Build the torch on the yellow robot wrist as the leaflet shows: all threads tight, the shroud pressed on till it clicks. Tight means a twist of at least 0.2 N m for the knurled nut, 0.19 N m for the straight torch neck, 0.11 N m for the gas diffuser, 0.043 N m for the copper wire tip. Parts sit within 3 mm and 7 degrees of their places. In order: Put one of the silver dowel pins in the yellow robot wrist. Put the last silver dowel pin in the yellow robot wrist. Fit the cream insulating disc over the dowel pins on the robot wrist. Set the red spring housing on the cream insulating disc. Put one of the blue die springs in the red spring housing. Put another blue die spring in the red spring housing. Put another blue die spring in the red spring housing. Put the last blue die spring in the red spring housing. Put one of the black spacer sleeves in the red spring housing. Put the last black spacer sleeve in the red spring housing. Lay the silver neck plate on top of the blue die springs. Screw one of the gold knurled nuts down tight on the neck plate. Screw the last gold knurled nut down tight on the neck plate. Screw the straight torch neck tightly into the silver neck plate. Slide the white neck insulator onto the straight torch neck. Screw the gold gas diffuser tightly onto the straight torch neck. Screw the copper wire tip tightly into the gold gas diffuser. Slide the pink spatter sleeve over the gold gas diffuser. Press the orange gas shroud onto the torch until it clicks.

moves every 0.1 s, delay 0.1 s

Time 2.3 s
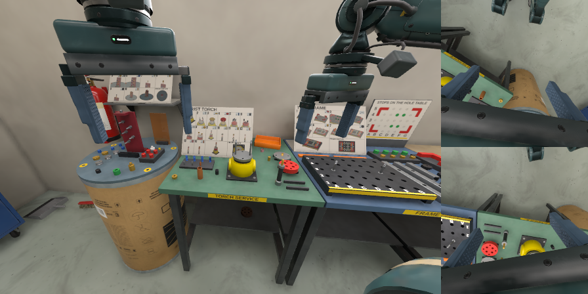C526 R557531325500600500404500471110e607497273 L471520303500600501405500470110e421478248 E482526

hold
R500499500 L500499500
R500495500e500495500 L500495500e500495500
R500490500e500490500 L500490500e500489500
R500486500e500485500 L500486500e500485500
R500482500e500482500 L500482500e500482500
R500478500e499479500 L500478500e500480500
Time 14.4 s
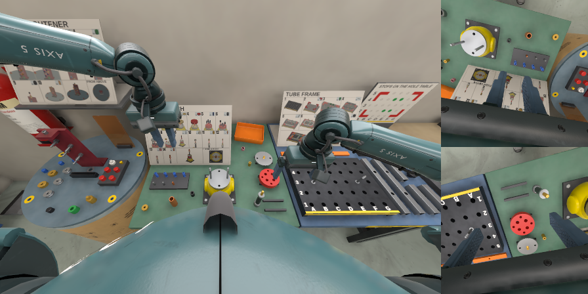C549 R559606310500600500400500501110e623554270 L459582324501600500400501501027e397501289 E500549

L476546509500499500500e485537503
L476546509e487535501
L476546509e490531500
L476546509e491532499
L476546508e493531499
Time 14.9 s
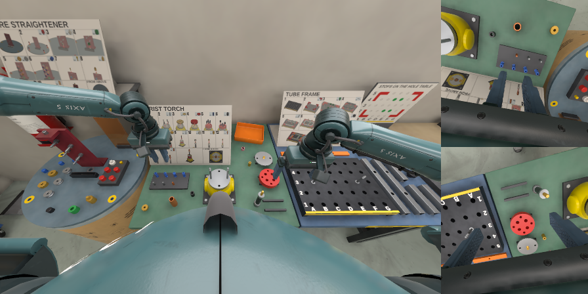C549 R559606310500600500400500501110e623554270 L445608329500600500400500500027e389521290 E500549

L478545508
L483542506
Re500500500 L490535504e500525501
L496520502e499518499
hold
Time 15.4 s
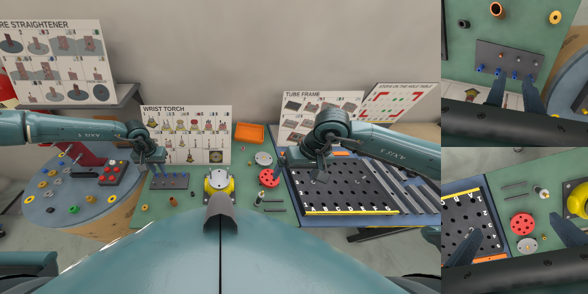C549 R559606310500600500400500501110e623554270 L435632332500600500400500501027e387536291 E500549

hold
hold
L499511499
L498522497
L498525497
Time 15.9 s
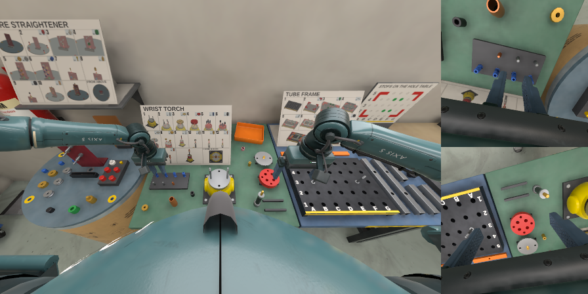C549 R559606310500600500400500501110e623554270 L434635333500600500400500501027e387539291 E500549

L498525498
L498525498
L498524497
L498521498
L500518500
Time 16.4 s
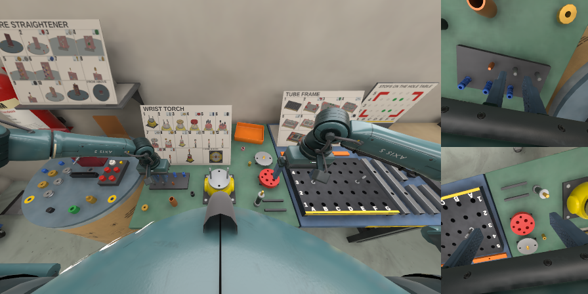C549 R559606310500600500400500501110e623554270 L433649331500600500400500501027e390546292 E500549

L500513500
L500507501
L500503500
hold
hold
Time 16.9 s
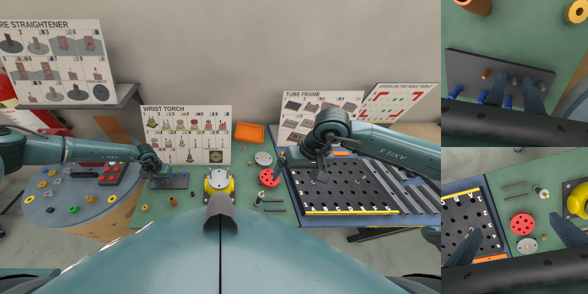C549 R559606310500600500400500501110e623554270 L433655331500600500400500501027e392550293 E500549

L500500500500499500473
hold
L500500500500500500500
hold
hold
hold
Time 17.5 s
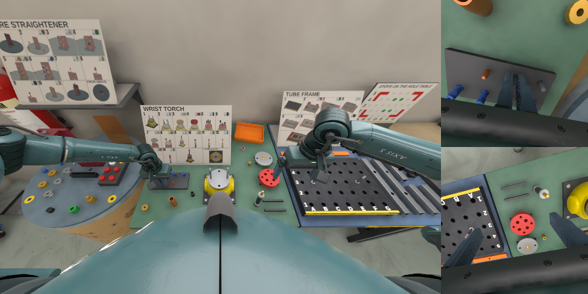C549 R559606310500600500400500501110e623554270 L433656331500600500400500500007e392550293 E500549

hold
hold
L500493500
L501486500
L507481501
L516479501
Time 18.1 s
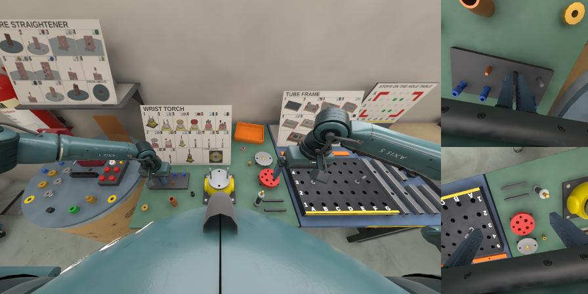C549 R559606310500600500400500501110e623554270 L434652331500600500400500500007e391548293 E500549

L530478501e512488512
L541478502
L547479502
L548481502
L548482503
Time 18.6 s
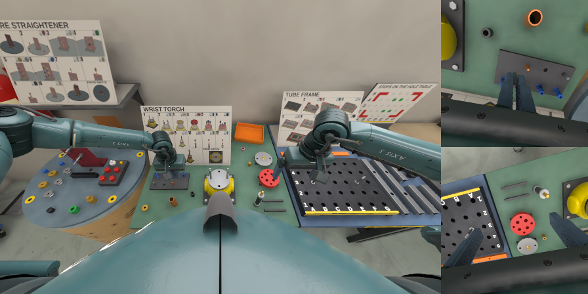C549 R559606310500600500400500501110e623554270 L454640332500600500400500500007e398543299 E500549

L548482503
L549482503
L548483503500501500500
L548484503
L548484502e539495512
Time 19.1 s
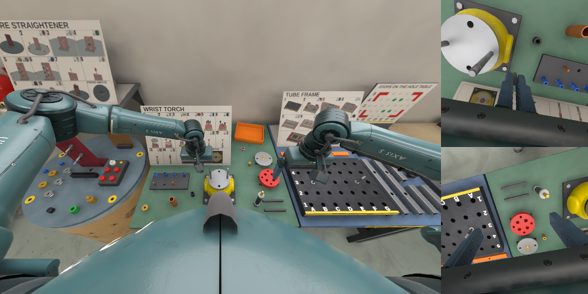C549 R559606310500600500400500501110e623554270 L481630333500600500400500501007e416542308 E500549

L543486502
L534490502
L519495501
L506499500
hold
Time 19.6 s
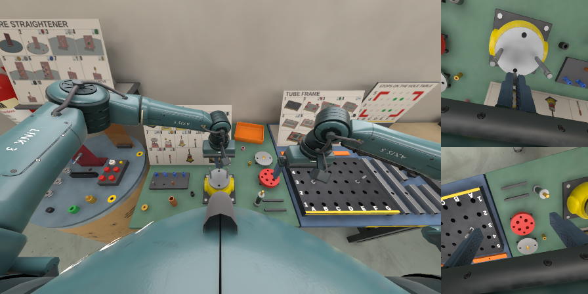C549 R559605310500600500400500501110e623554270 L498624334500600500400500500007e432539312 E500549

hold
L499508502
L498515503501500500500
L498513502
L499507500
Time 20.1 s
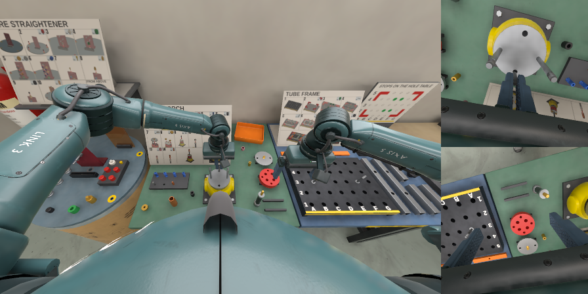C549 R559605310500600500400500501110e623554270 L498628335500600501400500501007e433541312 E500549

L500505500
L500504500
L500504500
L500505500
L499506500
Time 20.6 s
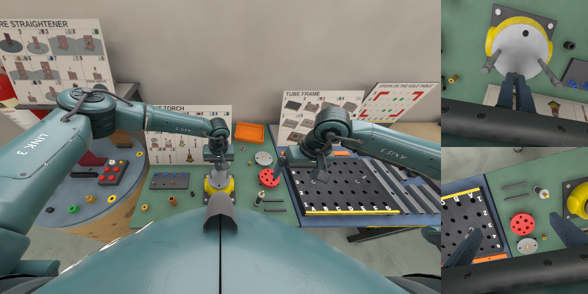C549 R559605310500600500400500501110e623554270 L498631335500600501400500500007e433543312 E500549

L500508500
L500506500
L500503500
hold
hold
L500501500500500500510
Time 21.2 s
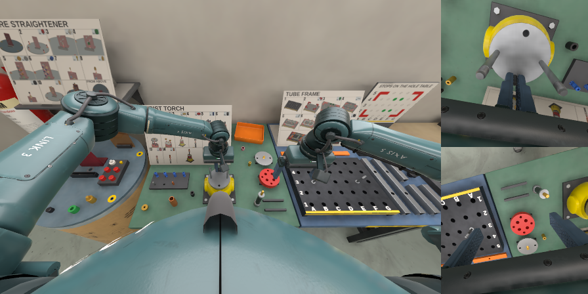C549 R559605310500600500400500501110e623554270 L498633335500600501400500501007e434545312 E500549

L500501500500500500507
hold
hold
hold
hold
L500493500
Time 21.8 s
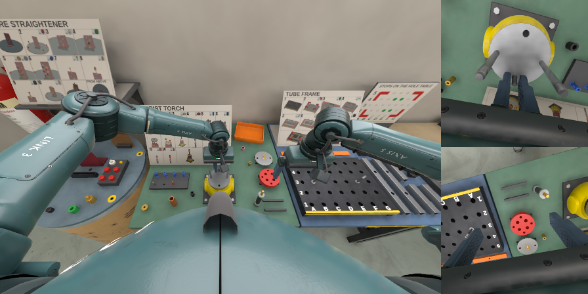C549 R559605310500600500400500501110e623554270 L498633335500600501400500501014e434545312 E500549

L500485500
L500476500
L498470499500500501513
L493464499
L484465499
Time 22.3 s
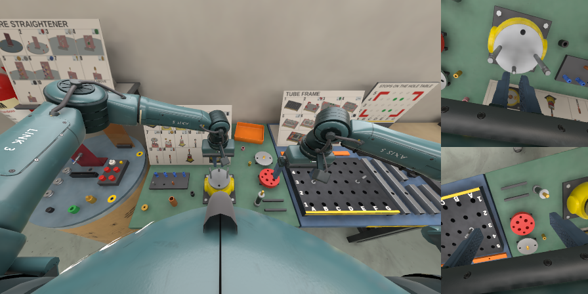C549 R559605310500600500400500501110e623554270 L497622335500600502400500501021e432539312 E500549

L468486498
L455508498e462497490
L449519498e460501487
L449520497
L449520497
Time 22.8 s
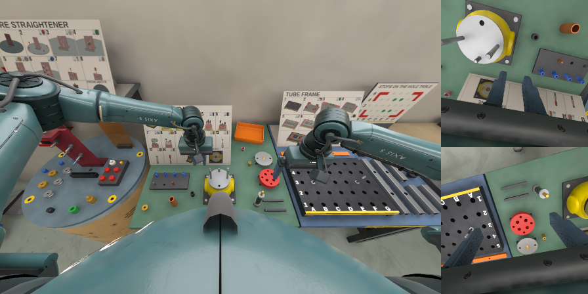C549 R559606310500600500400500501110e623554270 L476621334500600502400500501027e415534308 E500549

L449520498
L449520498
L449520498
L450520497
L449519498500499500500e475505478
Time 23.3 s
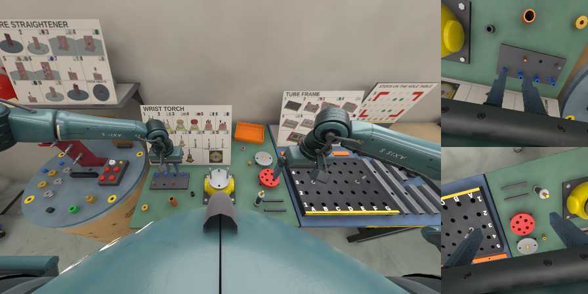C549 R559606310500600500400500501110e623554270 L447632333499600501400499501027e395538297 E500549

L450519499e477503478
L452521498e480505479
L463524498e488510486
L476525499500500500500e496509494
L489516500
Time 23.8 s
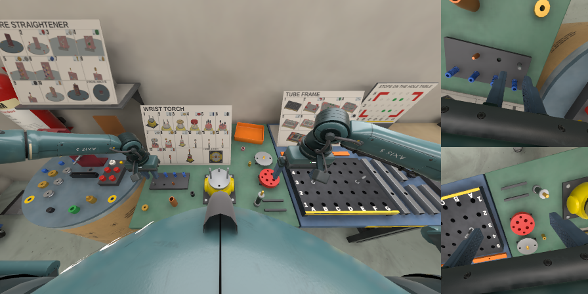C549 R559606310500600500400500501110e623554270 L423644332500600501400500500027e384542287 E500549

L497505500
hold
hold
hold
L502508498
L503516497
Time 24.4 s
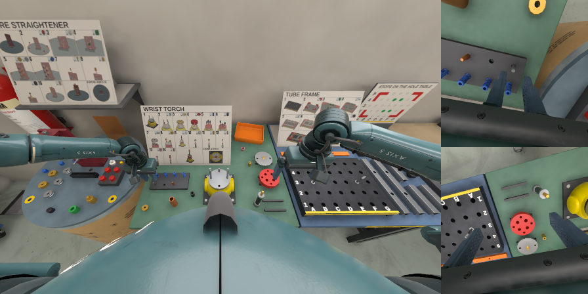C549 R559606310500600500400500501110e623554270 L421647332500600501400500500027e384544286 E500549

L501519497
L500517499
L500512500
L500507500
L501503500
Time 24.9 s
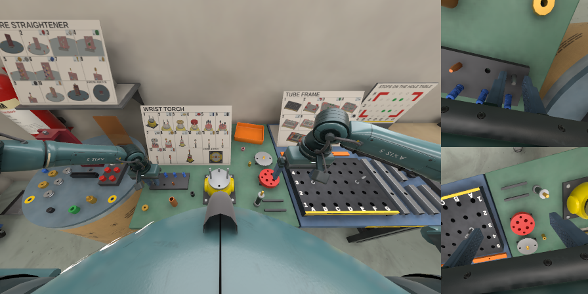C549 R559606310500600500400500501110e623554270 L422656330500600501400500500027e386549288 E500549

hold
hold
hold
L500500500500500500473
hold
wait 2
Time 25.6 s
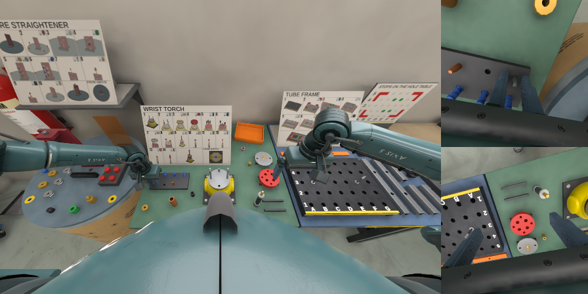C549 R559606310500600500400500501110e623554270 L422656330500600501400500500017e387549288 E500549

hold
hold
hold
hold
L500494500
L501487500
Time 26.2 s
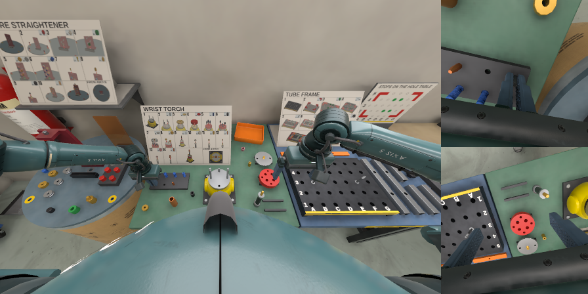C549 R559606310500600500400500501110e623554270 L422656330500600501400500500007e387549288 E500549

L506482499
L514479498
L527476496
L538475494e508487511
L543474493
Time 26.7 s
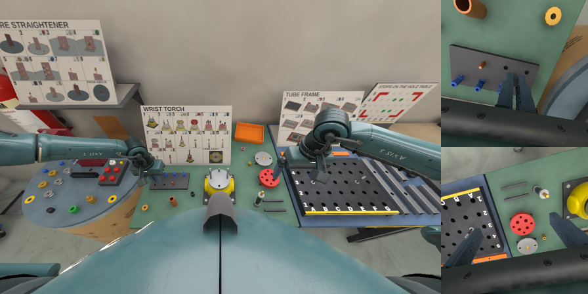C549 R559606310500600500400500501110e623554270 L431644329500600501400500500007e385544288 E500549

L543474492
L543474492
L543475493
L543475493
L543474493
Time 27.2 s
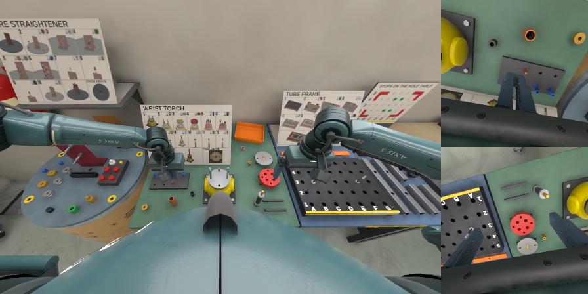C549 R559605310500600500400500501110e623554270 L455629325500600502400500500007e394538297 E500549

L543474493499501500500
L543475493e531487518
L544478493500500500500
L544485493
L542504493
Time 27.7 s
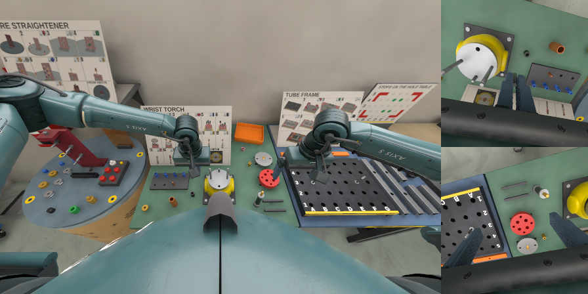C549 R559606310500600500400500501110e623554270 L480617321500600501400500500007e410533306 E500549

L538522494
L532528495
L525524496
L514514498
hold
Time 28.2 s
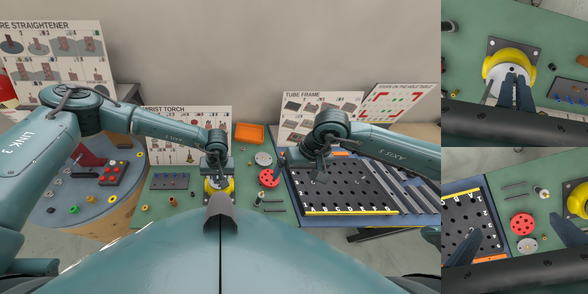C549 R559606310500600500400500501110e623554270 L497627318500600501400500500007e428541312 E500549

L500501500
hold
hold
L501504500
L501508500
L500508500
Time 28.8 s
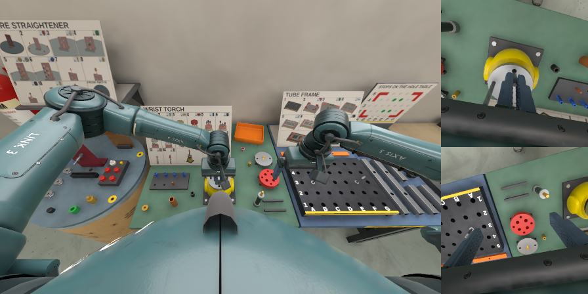C549 R559606310500600500400500501110e623554270 L498629318500600501400500500007e429542312 E500549

L500505500
L500504500
L500504500
L500506500
L500507500
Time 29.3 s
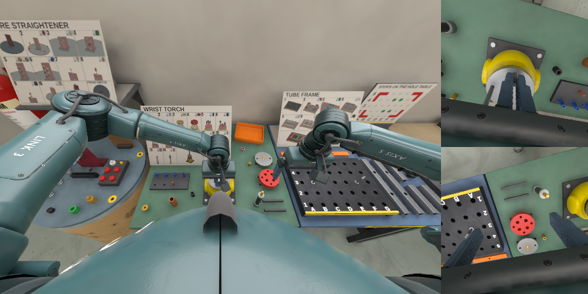C549 R559606310500600500400500501110e623554270 L498632318500600501400500500007e430544312 E500549

L500505500
L500503500
hold
hold
hold
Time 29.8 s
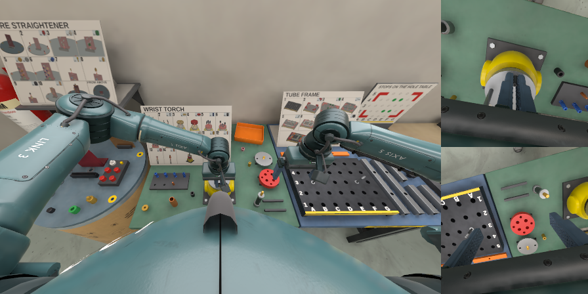C549 R559606310500600500400500501110e623554270 L498634318500600501400500501007e431546311 E500549

L500500500500500500510
L500500500500500500507
hold
hold
hold
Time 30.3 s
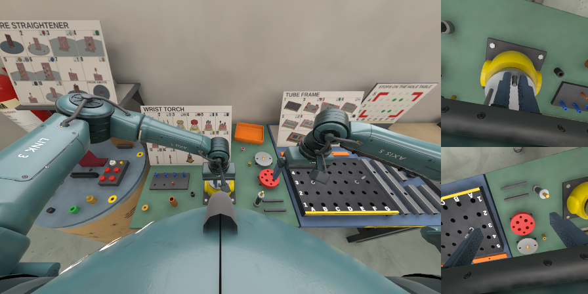C549 R559606310500600500400500501110e623554270 L498634318500600501400500501014e431546311 E500549

hold
R502490497500507500500 L500494500
R504480495500514500500 L500488500
R504477494500516500500 L500481500
R504477494500516500500 L500476500
R505477494500517500500 L499466500
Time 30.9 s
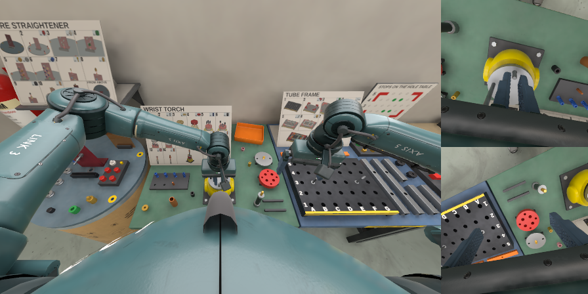C549 R560598308500600500402500520110e624552268 L498628318500600501400500500014e430543312 E500549

R505477494500517500500 L496459499
R504478494500516500500 L481467497
R504478494500516500500 L465480494e465482490
R504477494499517500500 L455490493e460486486
R504477494499517500500 L452495492
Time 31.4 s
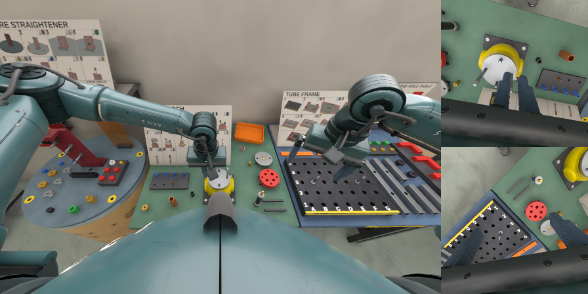C549 R563585305500600501414499551110e626547266 L487611316500600502400500500014e419531309 E500549

R504477494500516500500 L452496492
R505478493500516500500 L452497492
R504477494500516500500 L452497493
R504479494500515500500 L452497493
R503488497500509500500 L452496493
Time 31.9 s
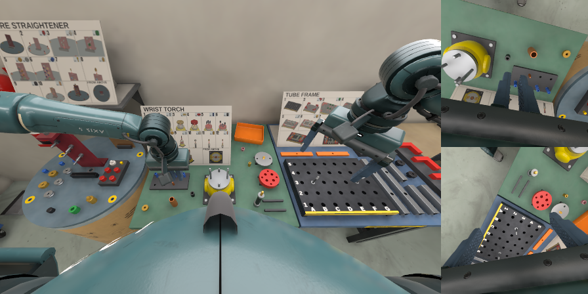C549 R565572301500600501434499575110e627542265 L460610312500600501400500500014e394529296 E500549

R501497499 L454496493
L460497494
L468498495
R500500500 L482499497
L494500499
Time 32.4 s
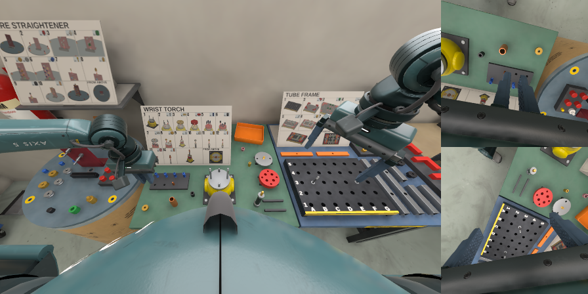C549 R566570301500600501438499578110e627541265 L439608309500600501400500500014e376530276 E500549

hold
hold
B500500501
B500501506
B500502516
